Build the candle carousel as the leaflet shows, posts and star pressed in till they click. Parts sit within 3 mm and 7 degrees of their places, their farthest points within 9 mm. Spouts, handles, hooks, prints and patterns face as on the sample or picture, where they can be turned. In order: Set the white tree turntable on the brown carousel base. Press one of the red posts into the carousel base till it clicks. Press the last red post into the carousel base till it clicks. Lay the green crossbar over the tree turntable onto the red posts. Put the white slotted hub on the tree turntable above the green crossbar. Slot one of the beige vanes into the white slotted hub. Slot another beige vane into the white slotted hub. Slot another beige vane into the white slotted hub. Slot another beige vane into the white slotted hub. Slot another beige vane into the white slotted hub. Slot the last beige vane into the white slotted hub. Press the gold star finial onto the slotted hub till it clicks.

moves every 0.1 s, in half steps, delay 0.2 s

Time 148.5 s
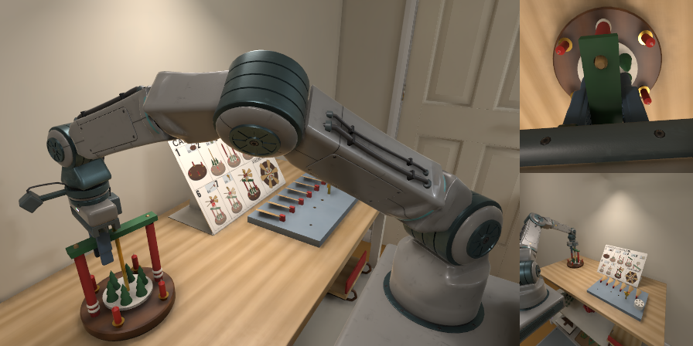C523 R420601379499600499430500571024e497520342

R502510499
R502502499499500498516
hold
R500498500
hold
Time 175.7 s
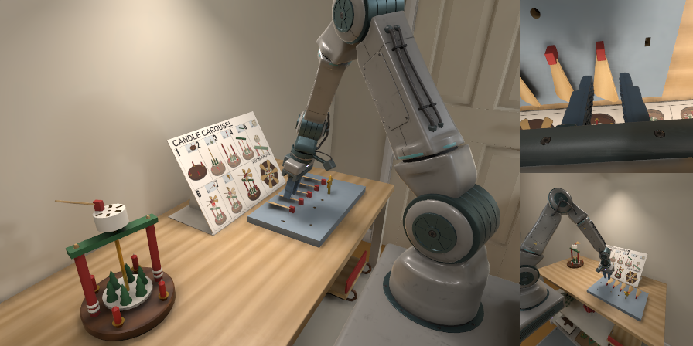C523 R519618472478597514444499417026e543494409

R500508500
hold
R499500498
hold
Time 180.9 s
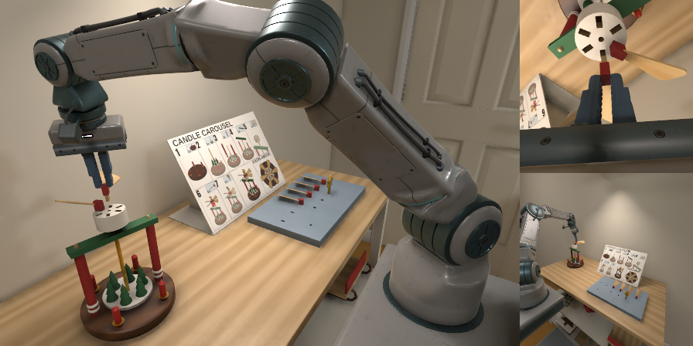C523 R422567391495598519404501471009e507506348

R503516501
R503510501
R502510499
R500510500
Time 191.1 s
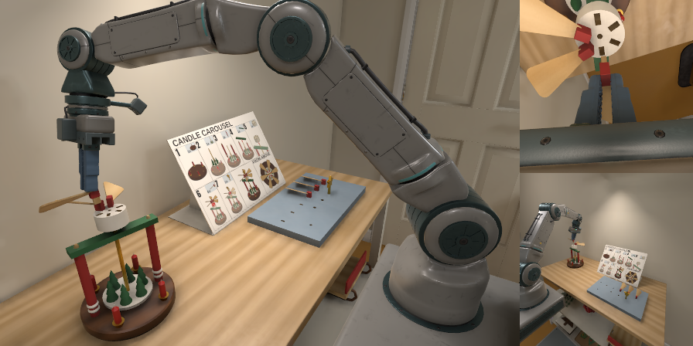C523 R420565380493596472572486432009e510502377

R500502500
hold
hold
R501506502
R503512501
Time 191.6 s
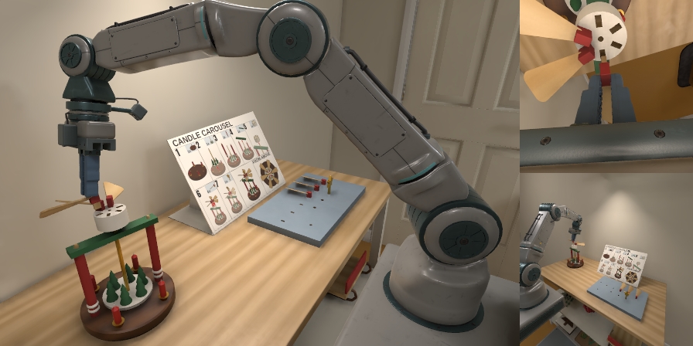C523 R420567380493596472572486432009e509503377

R502514499501500502500
R500510500
R502508499
R502508499502500499500
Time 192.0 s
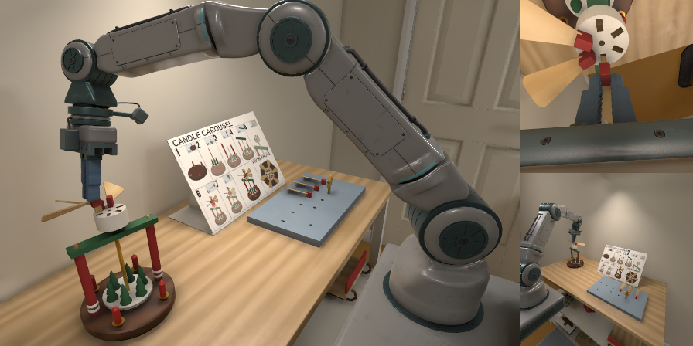C523 R420569380492596472572487432009e510502377

R501508497509500500500
R502506495514500501500
R502506492516500500500
R502508492514500501500
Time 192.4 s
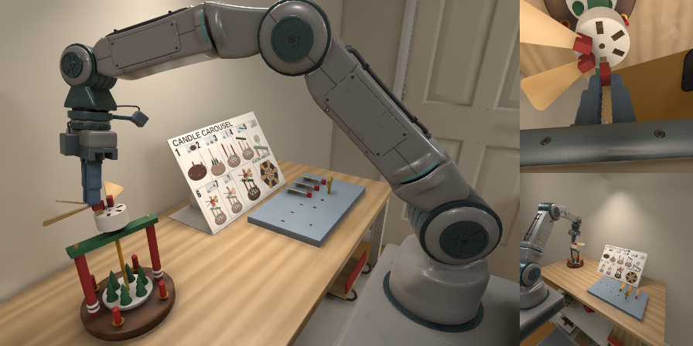C523 R420570380492597476572489432009e510502376

R501512497509500500500
R502514499
R502516504
R504518503
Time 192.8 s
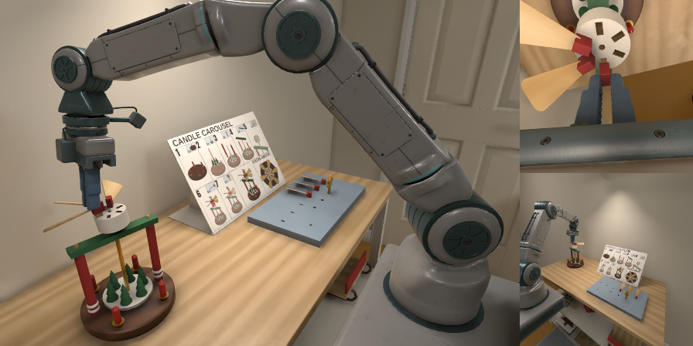C523 R421572378492598484573495431009e511501372

R503516501
hold
hold
R501504502
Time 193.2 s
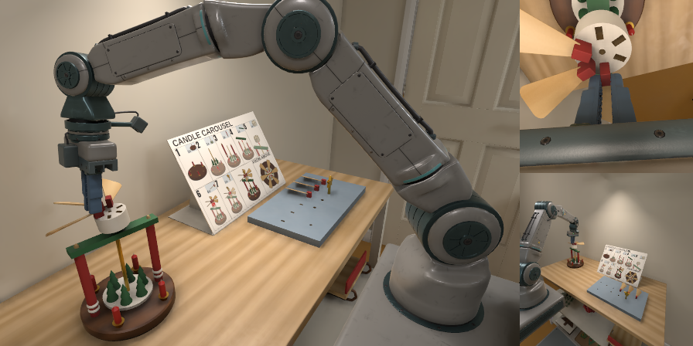C523 R421574378491598484573495431009e511501372

R501502502500500500510
R501502502502500499504
hold
hold
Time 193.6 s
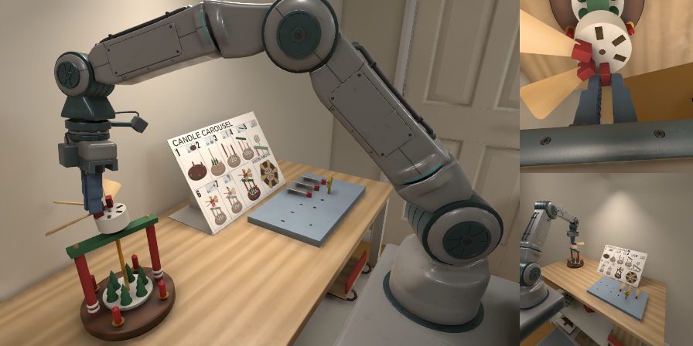C523 R421574378491598484573495431013e511500372

hold
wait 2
R502482504500502500500
R507466508498504501513
R526460527498508501500
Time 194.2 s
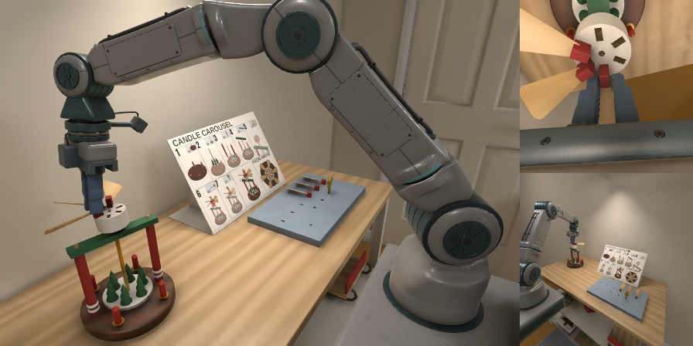C523 R421573379492598485572495431013e511500372

R547470547500514500500
R568494570500518500500e552462508
R582520583498522501500
R588536589499526503500
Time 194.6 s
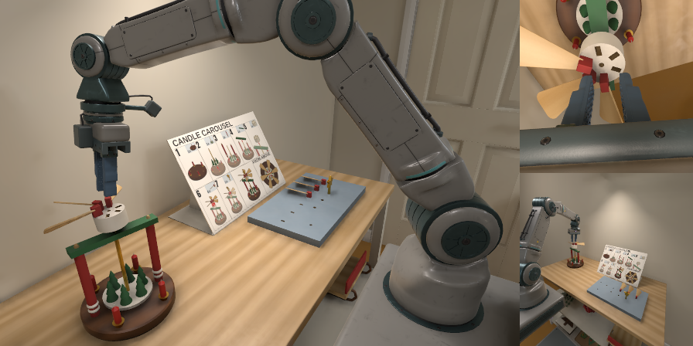C523 R430567387490598485566495425026e519494373

R589540590501528502500
R589542590501530502500
R586542590501532502500
R587540591501534502500
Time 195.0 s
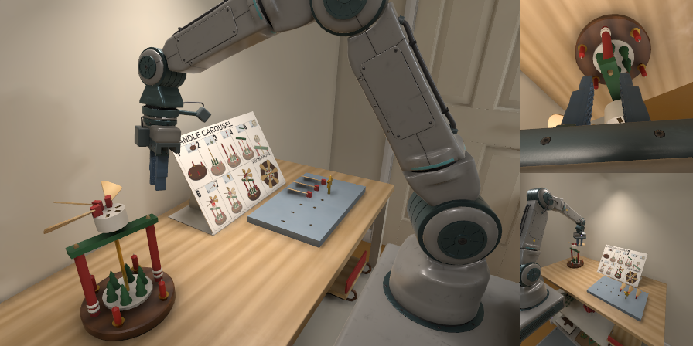C523 R448576406485598487550496413026e531488377

R588540589501534502500
R588542589499536503500
R589542590499536503500
R587540591501536502500
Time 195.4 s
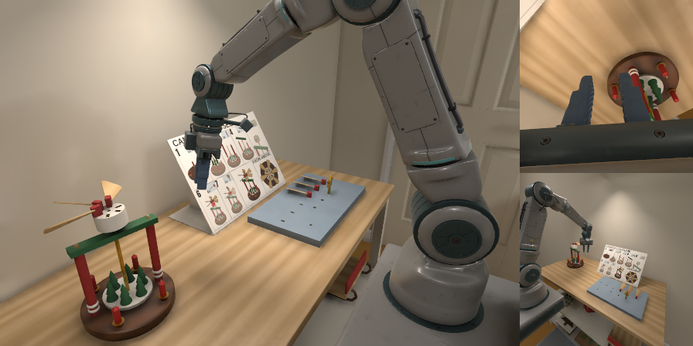C523 R466584425481598491526497404026e538485382

R587540591503536501500e508504523
R589542590503536501500e504506528
R589542590501536502500e503508535
R589540590501536502500
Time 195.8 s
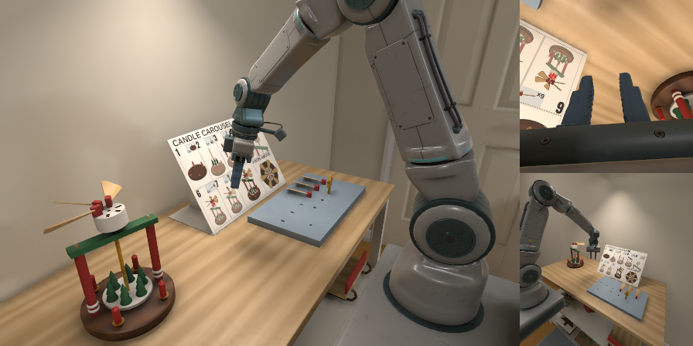C523 R482592441478597497504498400026e540485386

R589542590501534502500
R589542590503534501500
R589542590503532501500
R588540589503530501500
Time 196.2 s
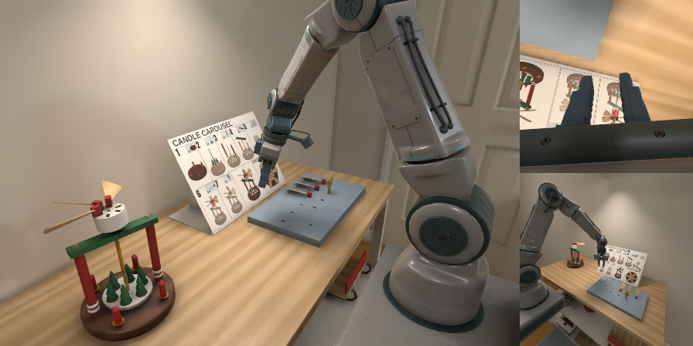C523 R503602463477597504475498403026e541489397

R590540590503530501500
R590542590503528501500e506534565
R588542589503524501500e508538569
R579540582503520501500e513540566
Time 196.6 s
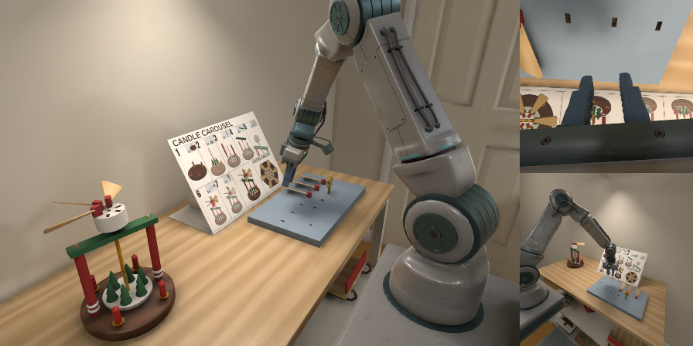C523 R522610482477597510455499411026e542495411

R570538569503518501500e517538559
R545534544e511530542
R521526521500506500500e505518525
R505516504500502500500e500508512
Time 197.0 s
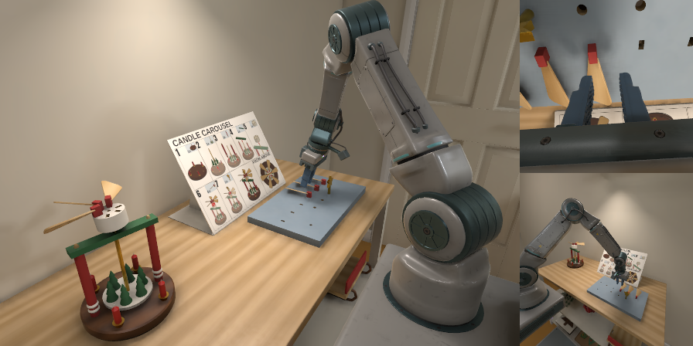C523 R536619496478597514445499417026e545503423

hold
R500502500
hold
hold
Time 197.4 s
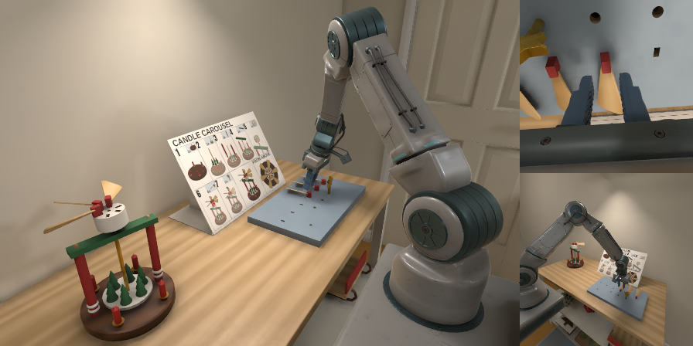C523 R536621497478597514444499417026e545504425

hold
R499512498
R499524498
R500526500
R500518500
R500510500
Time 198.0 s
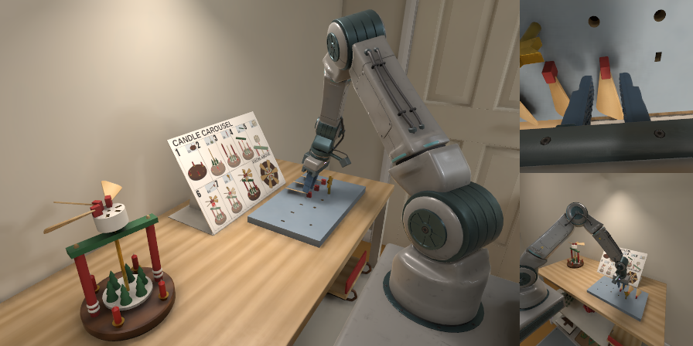C523 R536625496478597514444499417026e545505426

hold
hold
R500498500500502500474
hold
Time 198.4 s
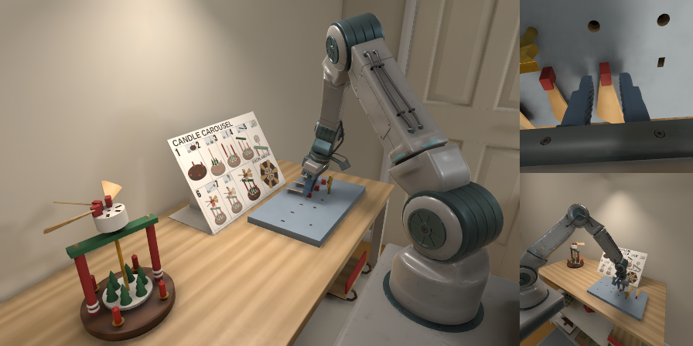C523 R536626496478597514444499417026e545506427

R500500500
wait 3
R500486500
R498470496
R484458484502504499500
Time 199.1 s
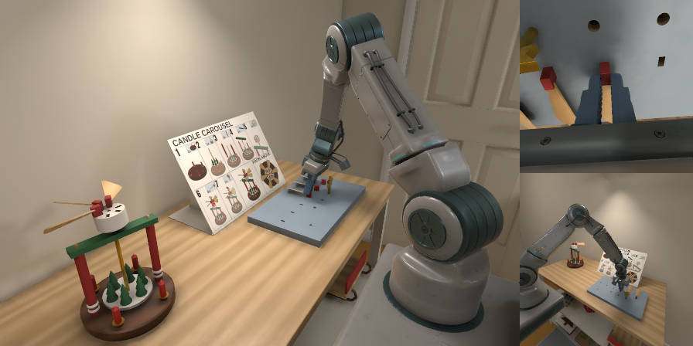C523 R536626497478597514443500418009e545506427

R467456468500510500500
R442454445501520502500
R426454429501526502500
R415454417500530500500
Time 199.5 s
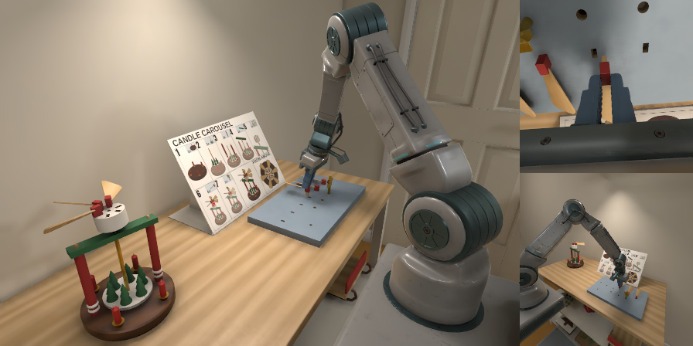C523 R533618493479597516440500420009e544501421

R413454417500534500500
R413456417501538502500e456474394
R415456417501540502500
R413456416500540500500
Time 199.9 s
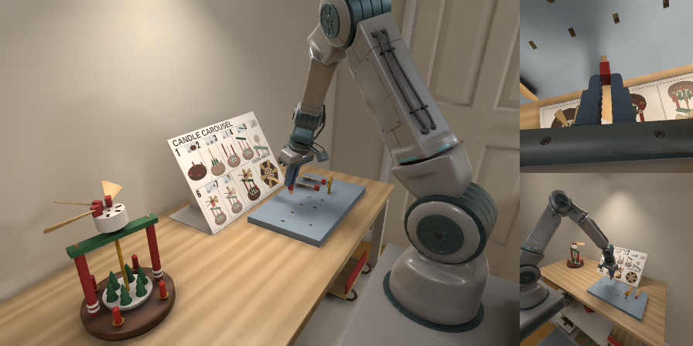C523 R514608475483596521422500437009e534491396

R413454417502542499500
R413456417503544501500
R412456414501546502500
R413456413501546502500e457524389
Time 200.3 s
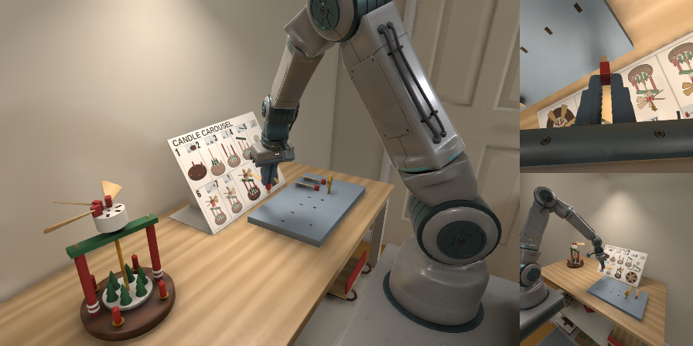C523 R497598458490596526407500463009e526490373

R414456415503546501500
R413456413503546501500
R415456412500546500500
R416458414500546500500
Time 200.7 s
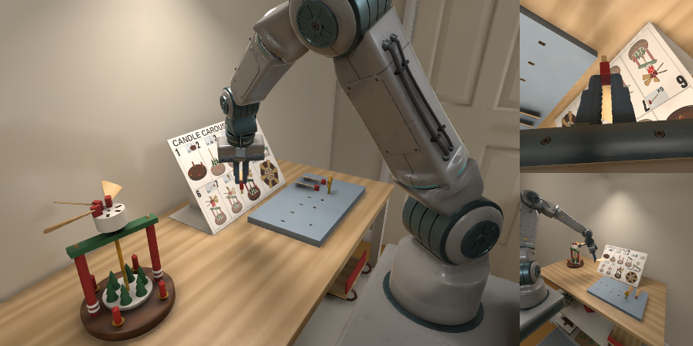C523 R479589440499596530400500495009e518496351

R416458414501546502500
R416458414501544502500
R419456415500540500500e464552460
R417458416500538500500
